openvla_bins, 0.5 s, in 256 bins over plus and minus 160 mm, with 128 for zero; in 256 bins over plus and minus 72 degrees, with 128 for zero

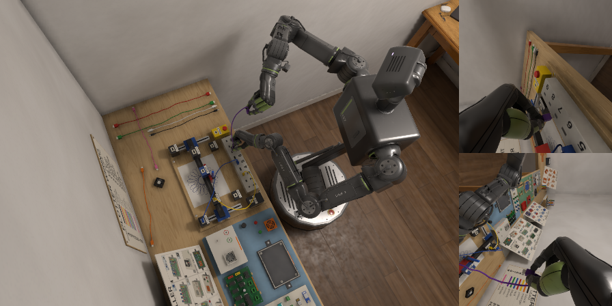R 75 -157 1144, -72 53 45, 41 85 -34, 1, tips 16 36 125, 16 58 126, 7 45 65, -10 42 58, -21 41 53. L 18 -24 1455, -64 56 52, 44 83 -35, 0, tips 16 -40 125, 17 -52 126, 7 -43 68, -10 -41 60, -21 -41 55. Base. Camera 1424, 3 -38 -92

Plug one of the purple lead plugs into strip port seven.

126 130 131 128 128 128 0 128 128 128 128 128 128 128 128 128 128 128 128 128 128 128 125 131 131 127 128 126 0 128 128 128 128 128 128 128 128 128 128 128 128 128 128 128 128 128 128
